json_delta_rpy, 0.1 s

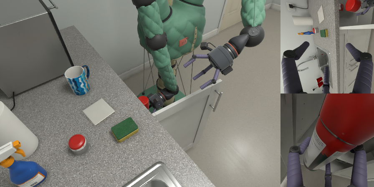R 302 -453 704, -1 -97 -25, -50 -21 84, 90. L 515 -322 1077, -22 -82 -53, -37 57 -73, 102. Camera 848 -743 1575, -58 33 -75, 55 83 -6

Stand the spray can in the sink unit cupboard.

{"right": {"position": {"x": 0.6, "y": -8.0, "z": -13.8}, "grip": 0.78}}
